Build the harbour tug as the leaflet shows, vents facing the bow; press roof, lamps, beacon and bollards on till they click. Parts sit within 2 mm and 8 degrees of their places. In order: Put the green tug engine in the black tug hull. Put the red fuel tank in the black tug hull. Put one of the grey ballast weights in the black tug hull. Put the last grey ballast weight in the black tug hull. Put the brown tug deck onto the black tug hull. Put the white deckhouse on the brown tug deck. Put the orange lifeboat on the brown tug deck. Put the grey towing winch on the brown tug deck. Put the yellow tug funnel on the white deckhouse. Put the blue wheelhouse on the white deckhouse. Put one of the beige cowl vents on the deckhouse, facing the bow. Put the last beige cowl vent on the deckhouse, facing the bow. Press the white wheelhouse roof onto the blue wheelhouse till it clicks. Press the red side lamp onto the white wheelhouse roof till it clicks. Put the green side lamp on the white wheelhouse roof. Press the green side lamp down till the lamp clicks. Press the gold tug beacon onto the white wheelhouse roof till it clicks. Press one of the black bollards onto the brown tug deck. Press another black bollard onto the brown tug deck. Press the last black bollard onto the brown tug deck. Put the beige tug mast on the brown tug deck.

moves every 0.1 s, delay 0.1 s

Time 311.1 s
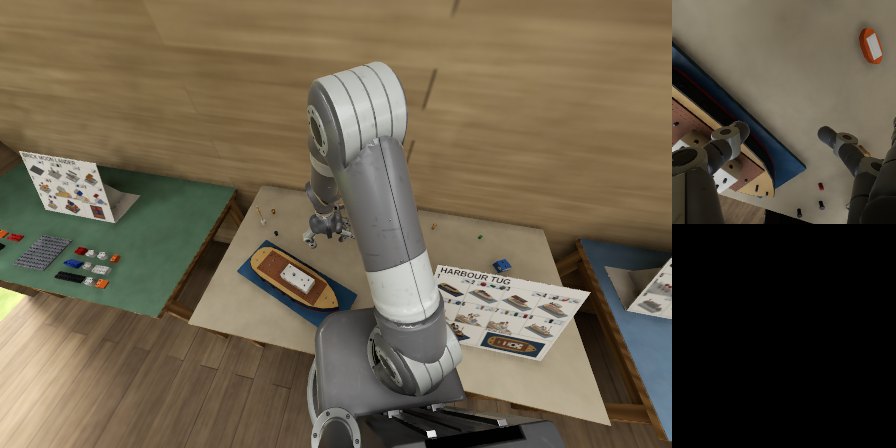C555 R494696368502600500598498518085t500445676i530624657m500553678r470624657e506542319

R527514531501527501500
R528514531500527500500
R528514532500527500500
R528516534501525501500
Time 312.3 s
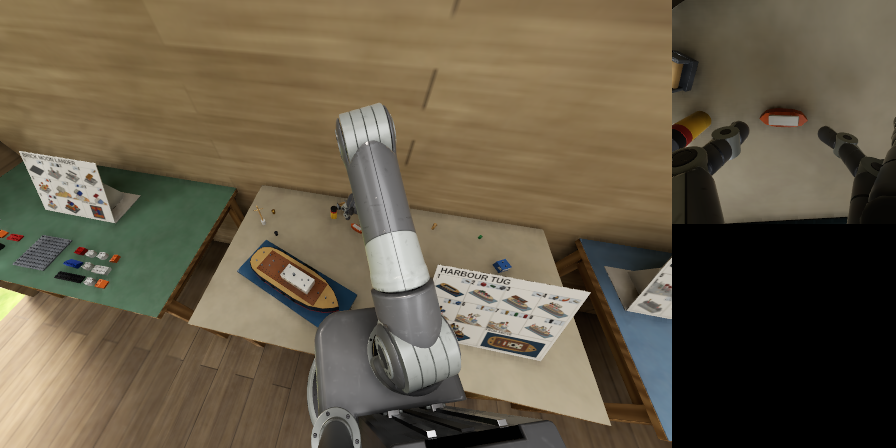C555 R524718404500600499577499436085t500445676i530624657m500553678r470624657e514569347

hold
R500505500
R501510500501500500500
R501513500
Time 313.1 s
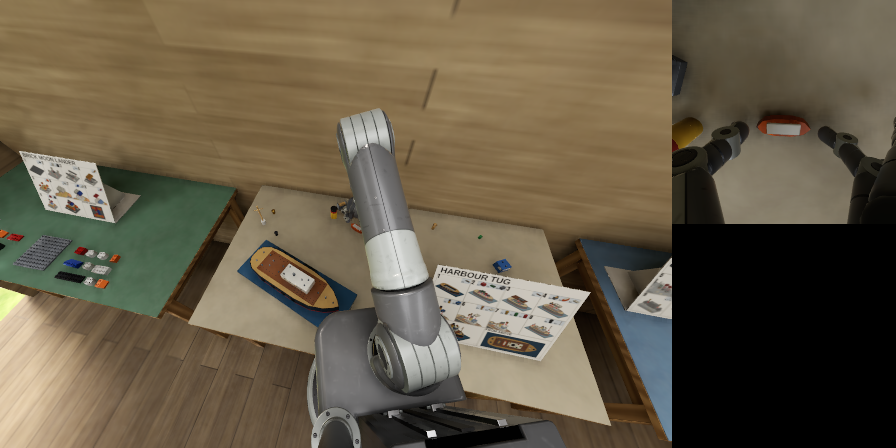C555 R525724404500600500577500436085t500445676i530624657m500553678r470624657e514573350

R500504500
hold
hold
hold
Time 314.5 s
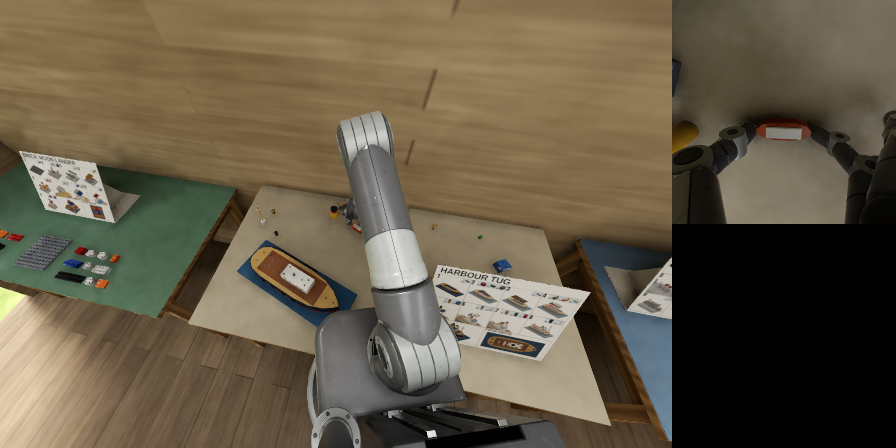C555 R524726404500600500577500436066t500454676i530616664m500543678r470616664e514574350

R500490500i500492505r500492505
R500487500i500492505r500492505
R501485500i500492505r500492505
R501485500i500492505r500492505
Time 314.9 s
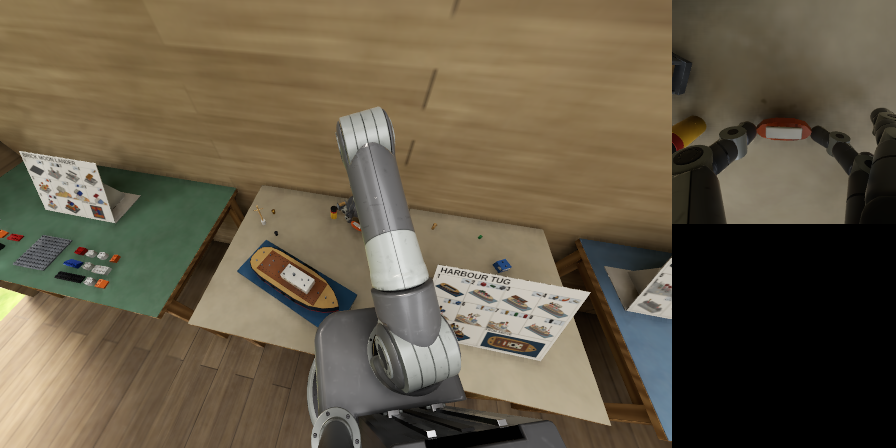C555 R524721404500600501577501436066t500454676i530606670m500543678r470607670e514571349

R500487500i500493504r500492504
R499489500r500493503
R500494500
R500497500i500498501r500496502
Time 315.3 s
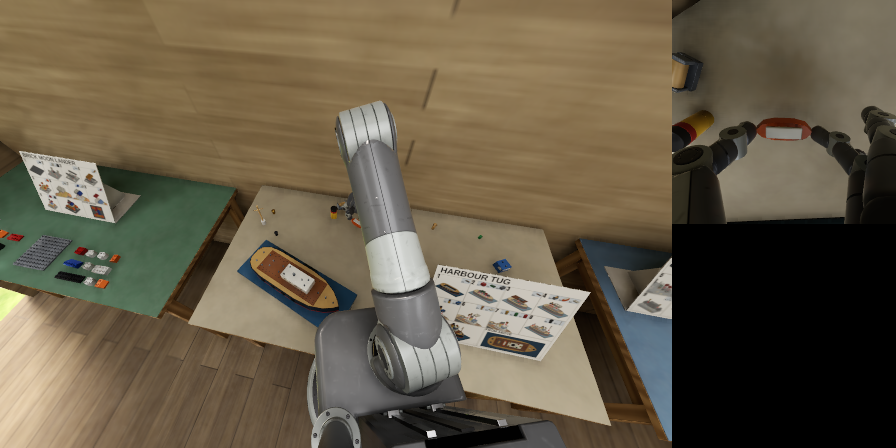C555 R524716404500600501577501436066t500454676i530599675m500543678r470597675e514567346

hold
R500500500
hold
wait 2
R501500501
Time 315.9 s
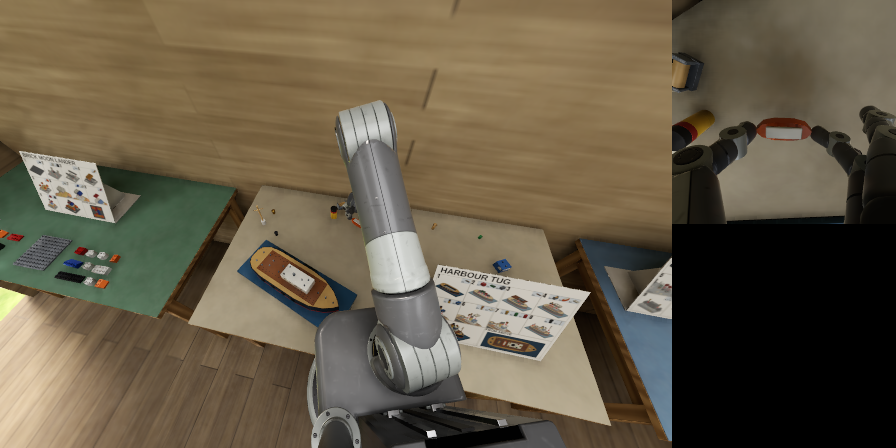C555 R525715404500600500577500436066t500454676i530598675m500543678r470594676e514567346

hold
R500500500
hold
hold
R496496497
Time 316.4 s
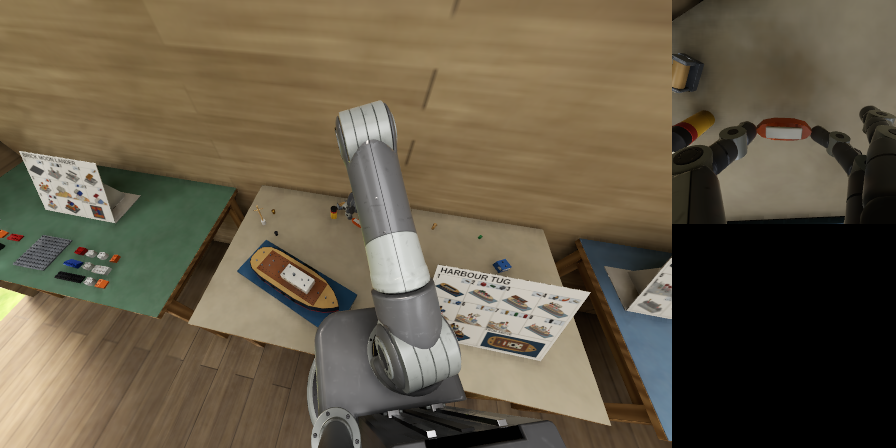C555 R525715404500600500577500436066t500454676i530598675m500543678r470594676e514567346

R491491493500499500500
R483488487500496500500
R477487481500492500500
R470485478500486500500
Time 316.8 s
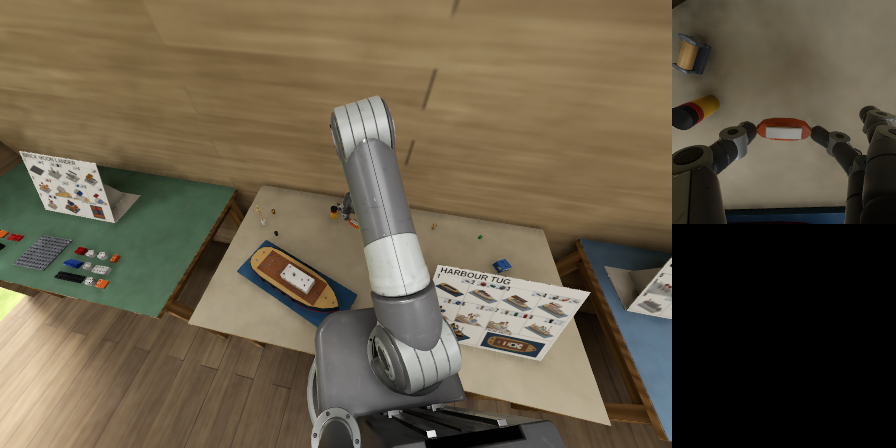C555 R519712400500600501580501440066t500454676i530598675m500543678r470594676e512563343

R466485475500481500500
R464485473499479500500
R464485473499477500500
R465486474499475500500
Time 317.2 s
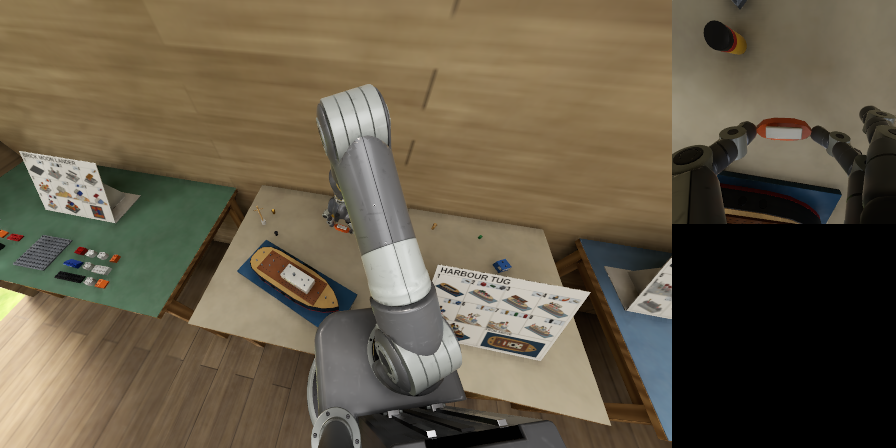C555 R504705389500600501594501465066t500454676i530598675m500543678r470594677e507555334

R466487474500474500500e495485482
R467487475500474500500e496486483
R467487475499474500500e495488483
R467488475499474500500e495490484
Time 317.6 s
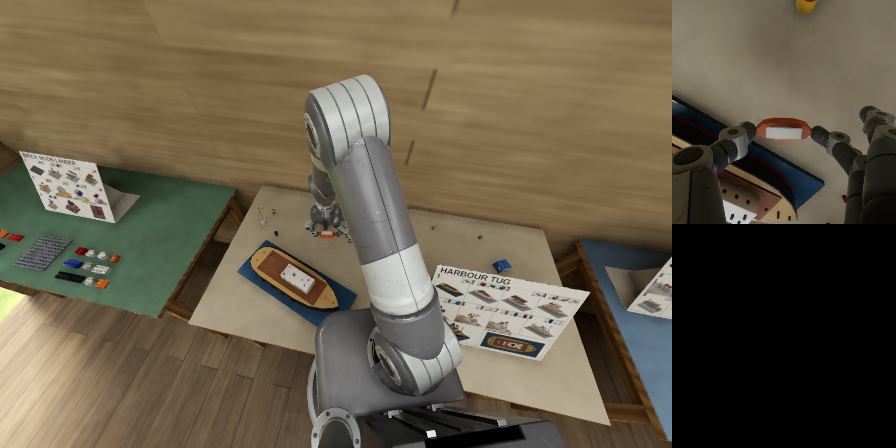C555 R489699377500600501600500505066t500454676i530598675m500543678r470594677e504548325

R467488475499474500500e496491484
R467489475499474500500e495492485
R466490474500474500500e494493486
R464492474500475500500
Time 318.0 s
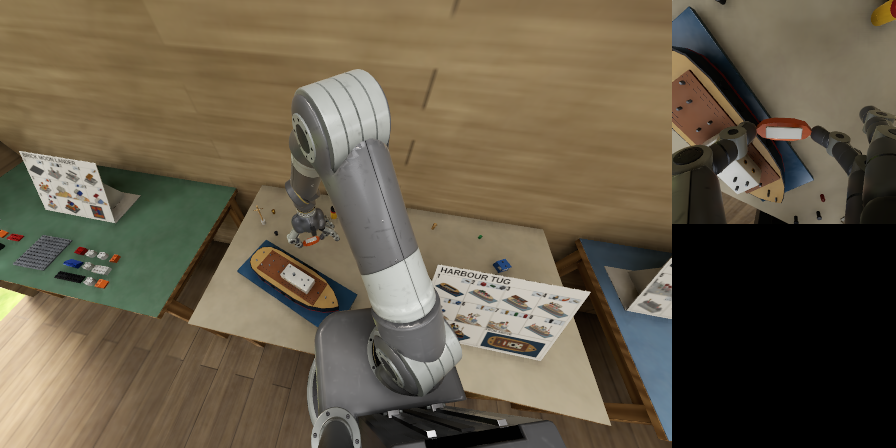C555 R474694366500600500590500544066t500454676i530598675m500543678r470594677e501543318

R464494473499476500500
R463497472499477500500
R462502472500479500500
R465512474500482500500
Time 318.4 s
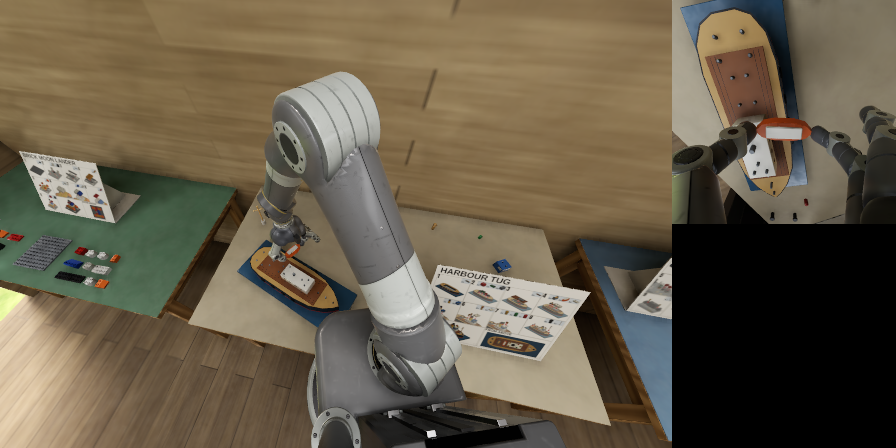C555 R458692354500600500568500574066t500454676i530598675m500543678r470594677e497542312

R470520478499486501500
R482524486499493501500
R492523493
R498514498
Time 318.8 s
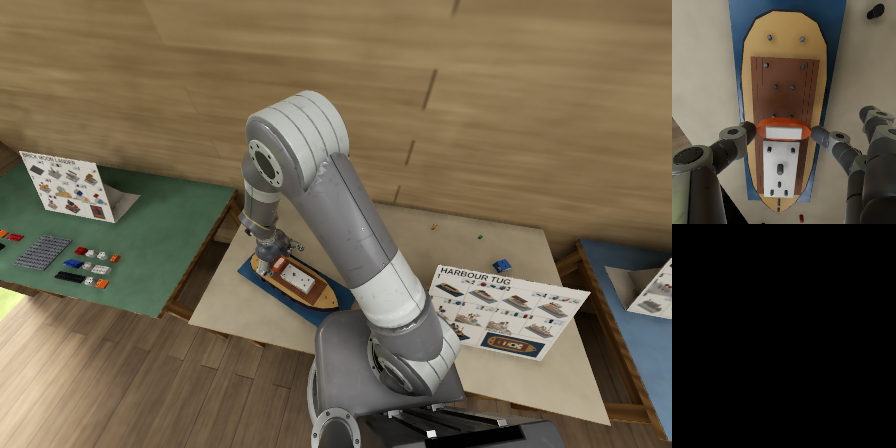C555 R447701346500600499554500584066t500454676i530598675m500543678r470594677e489547312

hold
hold
hold
R501502500
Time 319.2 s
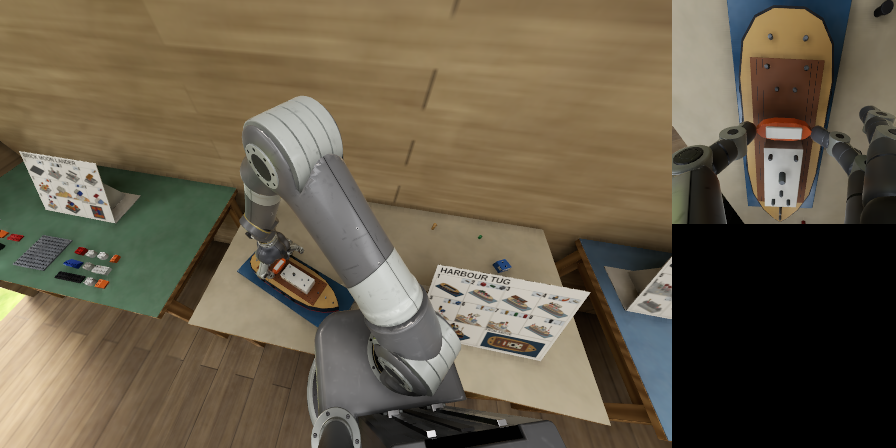C555 R447703346500600499554501584066t500454676i530598675m500543678r470594677e486549314

R501504500
R501505500
R501505500
R501505500
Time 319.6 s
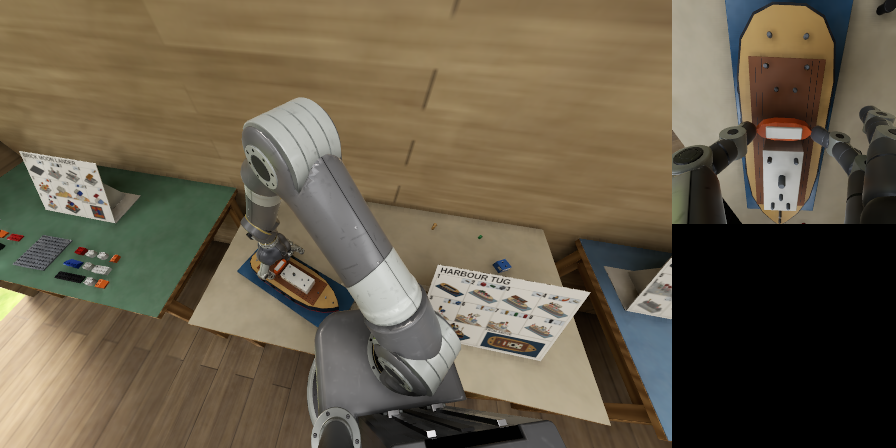C555 R447705346500600499554501584066t500454676i530598675m500543678r470594677e486550315

R500504500
R500504500501500500500
R500504500
R500504500
